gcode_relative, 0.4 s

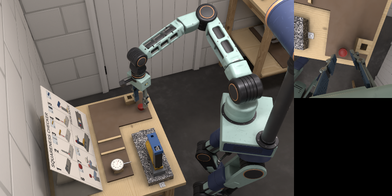R 479 -64 67, -1 -1 -100, 80 -59 0, 49. Base. Camera 242 964 1295, 13 -64 -75, -99 -16 -3

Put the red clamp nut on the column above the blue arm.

G91 G1 X-0.2 Y1.0 Z-31.6 A0.2 B-0.6 C0.1 S45.1
